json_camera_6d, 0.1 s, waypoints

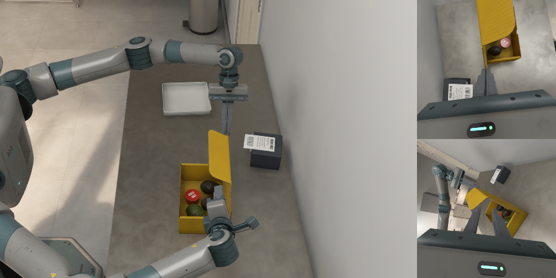R 35 164 1379, 1 -37 93, 23 90 36, 34. L 61 -26 1648, -4 93 37, -100 -2 -5, 2. Base. Camera 1316, 4 -72 -69
{"right": {"position": [0.035, 0.164, 1.379], "rotation": [0.972, -0.213, -0.099, 0.234, 0.904, 0.359], "gripper": 0.034}, "left": {"position": [0.061, -0.026, 1.648], "rotation": [0.043, 0.372, -0.927, -0.998, -0.017, -0.053], "gripper": 0.002}, "base": [0.000, 0.000, 0.000]}

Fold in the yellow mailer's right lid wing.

{"right": {"position": [0.047, 0.178, 1.370], "rotation": [0.726, -0.684, -0.063, 0.687, 0.726, 0.027], "gripper": 0.034}, "left": {"position": [0.060, -0.026, 1.649], "rotation": [0.039, 0.372, -0.927, -0.998, -0.023, -0.051], "gripper": 0.000}, "base": [0.000, 0.000, -0.001]}
